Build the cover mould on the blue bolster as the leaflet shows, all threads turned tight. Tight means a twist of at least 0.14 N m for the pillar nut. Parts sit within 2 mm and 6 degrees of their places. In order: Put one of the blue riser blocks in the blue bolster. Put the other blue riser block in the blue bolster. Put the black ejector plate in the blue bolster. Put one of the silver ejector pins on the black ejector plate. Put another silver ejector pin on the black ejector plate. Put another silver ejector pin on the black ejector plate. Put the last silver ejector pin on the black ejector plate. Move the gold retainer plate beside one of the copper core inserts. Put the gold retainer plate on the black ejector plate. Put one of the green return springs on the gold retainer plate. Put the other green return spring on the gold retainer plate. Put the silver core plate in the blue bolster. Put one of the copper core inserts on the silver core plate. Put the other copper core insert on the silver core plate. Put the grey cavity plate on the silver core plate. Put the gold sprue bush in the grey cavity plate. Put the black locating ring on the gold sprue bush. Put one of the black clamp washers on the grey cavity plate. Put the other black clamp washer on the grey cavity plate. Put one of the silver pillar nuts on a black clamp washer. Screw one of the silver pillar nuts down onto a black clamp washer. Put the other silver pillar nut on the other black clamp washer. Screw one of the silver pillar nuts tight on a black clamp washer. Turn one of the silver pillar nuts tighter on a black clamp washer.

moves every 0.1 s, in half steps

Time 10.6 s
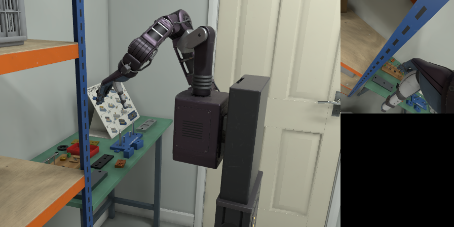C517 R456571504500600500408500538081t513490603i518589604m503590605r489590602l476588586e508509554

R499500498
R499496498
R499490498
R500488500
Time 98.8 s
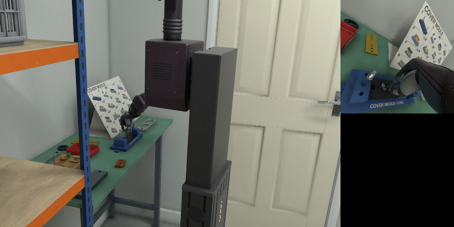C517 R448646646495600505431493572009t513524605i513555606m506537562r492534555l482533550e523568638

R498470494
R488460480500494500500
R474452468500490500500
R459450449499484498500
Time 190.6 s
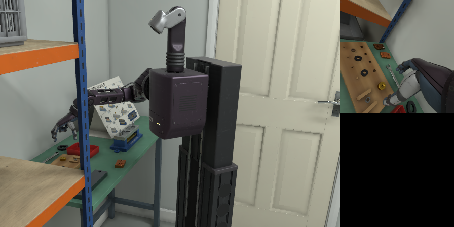C517 R390634583500600498403499476070t513498605i520581606m505581605r492534556l482533550e464593633

Re503514495
Re507528490
Rt500501500i500498500m500498500e506534486
R489506491500494500500t500509500i500491500m500495500
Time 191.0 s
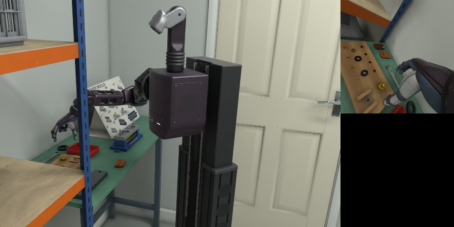C517 R390634583500600498403499476070t513498605i520581606m505581605r492534556l482533550e465598631

R473514478500484500500t500504500i500496500
R457520466502474499500t500503500i500496500m500495500
R447524459502466499500t500503500i500497500m500495500e435470489
R442526456500464500500
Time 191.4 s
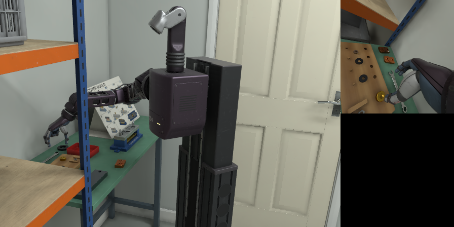C517 R382638577501600499409500459057t513504605i520574606m505574605r492534556l482533550e455594630

R440526457501464502500t500500499i500501500m500499500
R441526459501464502500t500510500i500495500m500495499r500500499
R441526459501464502500t500501500i500499500m500499500
R439528455500464500500
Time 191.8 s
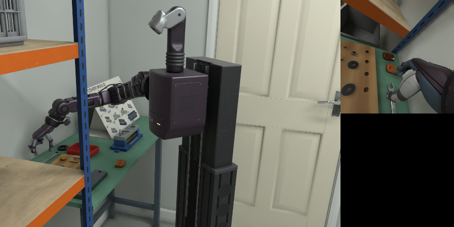C517 R369644568500600500423500436047t513510605i520570606m505570605r492534555l482533550e441595621

R441528452500464500500
R446526455501464502500m500501500
R449524458501466502500
R457518466501472502500r500500501
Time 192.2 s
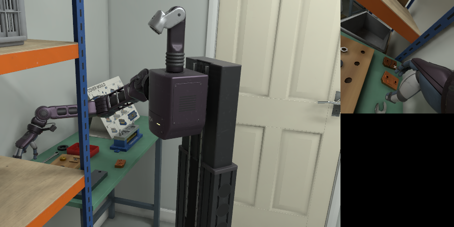C517 R358650560501600500441501420052t513507605i520571606m505571605r492534555l482533550e429604603

R471512477501480502500
R486506487501490502500
R496500495
R500498500
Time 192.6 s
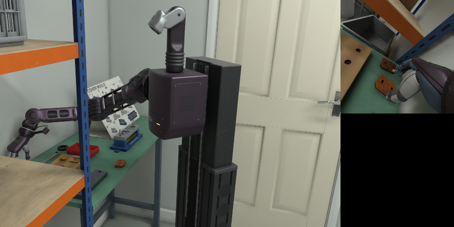C517 R352653555501600500451500413052t513507605i520571606m505572605r492534556l482533550e424604595

hold
R502500499
R506514500
R510532499
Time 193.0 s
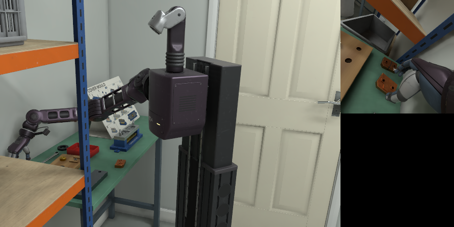C517 R352655556500600500451500413052t513507605i520571606m505572605r492534556l482533550e425605595

R508540500
R506536498
R504522499
R502508499
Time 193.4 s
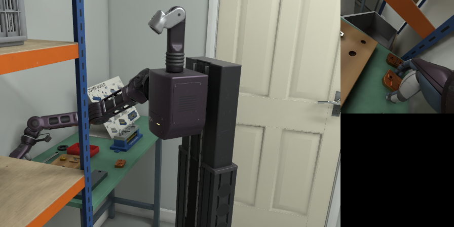C517 R353662556500600500451500413052t513507605i520571606m505572605r492534556l482533550e425607593

R502500499
Rt500502500i500499500m500498500
Rt500511500i500489500m500488500
Rt500511500m500488500
Rt500511500i500489500m500493500
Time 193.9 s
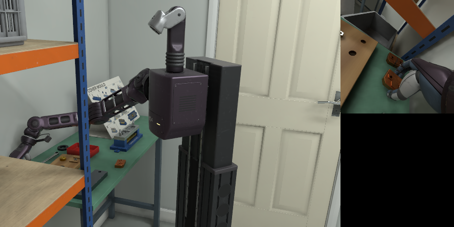C517 R353662555500600500451500413036t513515605i520563606m505563606r492534556l482533550e425608593

Rt500499500i500498500m500499500
Rt500507499i500496499m500496499r500500499
Rt501514497i499493498m500493497r500500497l501500498
Rt502519496i499491498m500491497
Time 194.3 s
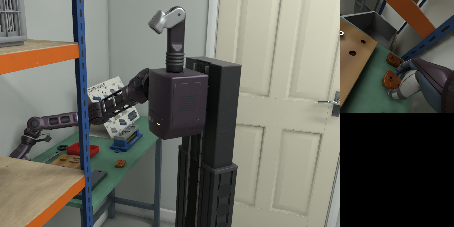C517 R353662556500600500451500413034t513515605i520561606m505562605r492534555l482533549e425608593

Rr500500497
Rt501519495i499490498m500490497l500500498
Rr500500498
Rr500500498l500500498
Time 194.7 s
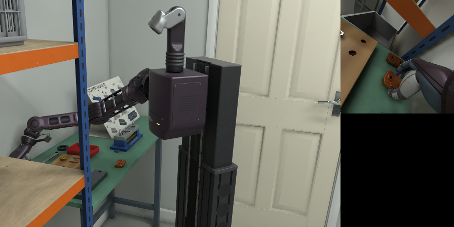C517 R353662556500600500451500413033t513516604i520561605m506561605r492533551l482533546e425608593

hold
Rr500500498l500501498
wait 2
R504496499t502519496r500501498l500501498
hold
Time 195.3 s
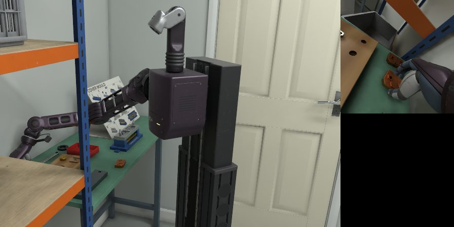C517 R353662556500600500451500413033t513516604i520561605m506561605r492534549l482534544e426608593

hold
R502488499
R504478501r499501500
R513462509498504501500
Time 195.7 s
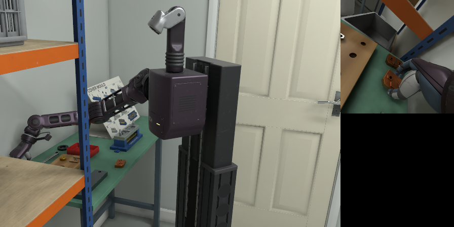C517 R354659556500600500451500413033t513516604i520561605m506561605r491535547l482535543e426607595

R524450520498510501500
R542444540500516500500
R561446555500524500500r500501499
R572458565500528500500
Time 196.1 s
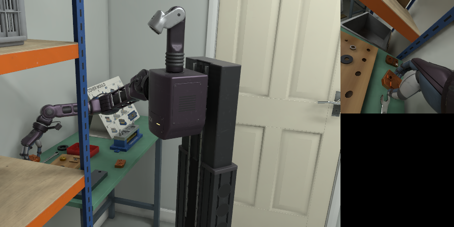C517 R364648566500600500438500421033t513516604i520561605m506561605r491535547l482535542e434602611

R575468566500530500500
R560478552500524500500e543412573
R543486534499516498500e523418545
R532490526499514498500e517434531
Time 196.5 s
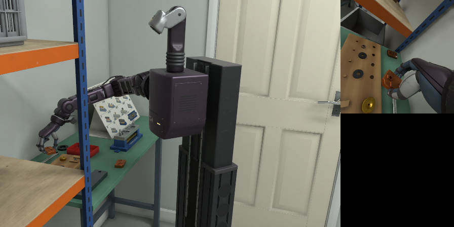C517 R375644576500600500426500432033t513516604i520561605m506561605r491536547l482535542e444584628

R532492524499512498500e529476523
R542490530500514500500e560532522
R558484550500522500500e598566524
R571478567500530500500
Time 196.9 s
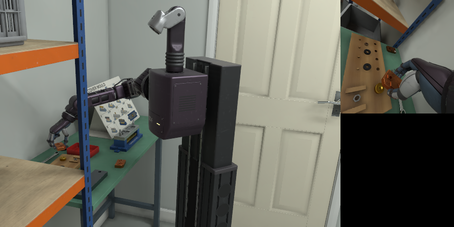C517 R386642585500600499418499443033t513516604i520561605m506561605r491536547l482535542e458588633

R577476576502532499500
R577476574502532499500e618552498
R576478570502532499500e612566479
R577480568502532499500e605552475
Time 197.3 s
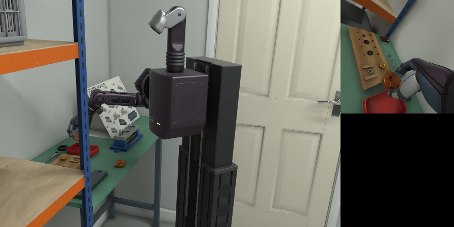C517 R402637601499600500406499465033t513516604i520561605m506561605r491536547l482535542e484600632

R577480568499532498500
R575480568499532498500
R575482568499530498500
R575482568501530498500
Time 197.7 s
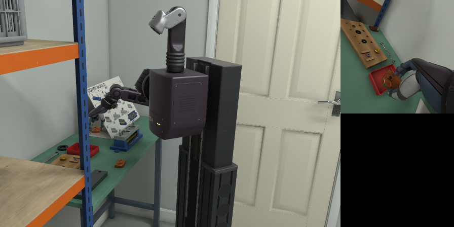C517 R419633617500600500401500488033t513516604i520561605m506561605r491536547l482535542e505603628

R575480566502530499500
R575480568500532500500
R575480568500532500500e566496463
R572486563499530498500e551514459
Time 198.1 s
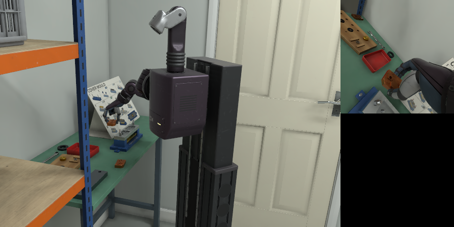C517 R434629631499600500400499509033t513516604i520561605m506561605r491536547l482535542e522601621

R564496557499528498500e539514462
R550512546500522500500
R533536530502514499500
R519550515502508499500
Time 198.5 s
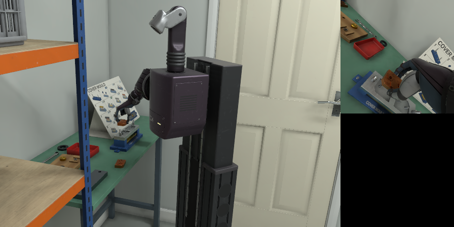C517 R446634641499600500403500526033t513516604i520561605m506561605r491536547l482535542e529604613

R508546506
R502534501499502498500
R501516498
hold
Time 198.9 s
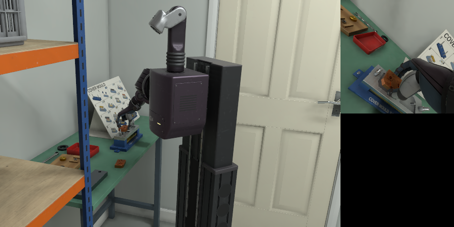C517 R447640642500600499404500528033t513516604i520561605m506561605r491536547l482535542e529607610

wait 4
R497498497
hold
hold
hold
R498498499
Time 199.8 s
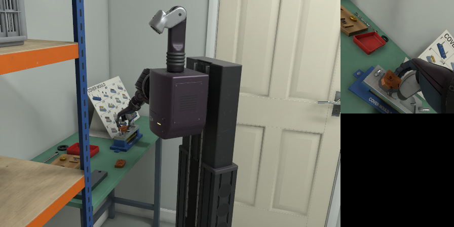C517 R447640642500600500404500528033t513516604i520561605m506561605r491536547l482535542e529607610

R498500499
R498504499
R499508498
R499510496
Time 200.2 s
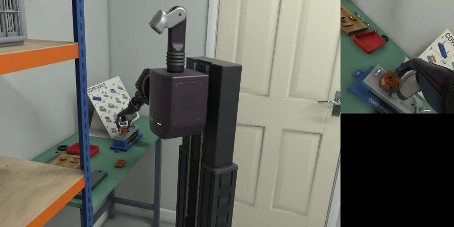C517 R446641642500600500404500528033t513516604i520561605m506561605r491536547l482535542e529608610

R499512496
R499514498
R499514498
hold
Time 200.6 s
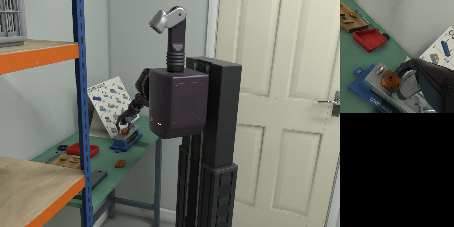C517 R446645642500600500404500528033t513515605i520561605m506561605r491536547l482535542e528609609

hold
R499502496t501515497i499493498m499493498
Rt500505500i500498500m500498500
Rt500499500i500501500m500501500
Rt500497500i500503500m500503500
Rt500495500i500505500m500505500
Rt500492500i500510500m500510500r500500503l500499503
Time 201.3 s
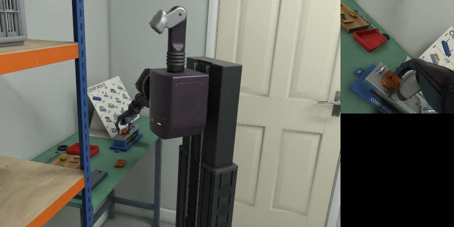C517 R446645642500600500404500528041t513511605i520564605m505565605r491536547l482535542e528609608

Ri500511500m500510500r500499503
R499502498t500498500i500509500m500509500r500498506l501498505
Ri500501500m500503500r500500503l500499502
Ri500498500m500498500r500500503l500500501
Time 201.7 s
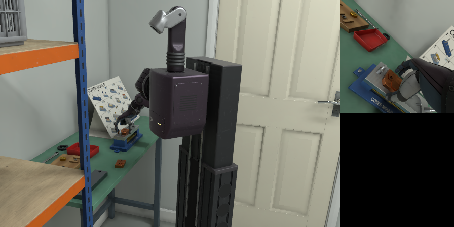C517 R446645642500600499404500528054t513507605i520573605m505574605r491535552l482533547e528609608

Rt500502500i500497500l500500501
Rr500500502
Rt500501500m500499500l501500501
R499498498r500500501l501500501
R499490498l500500501
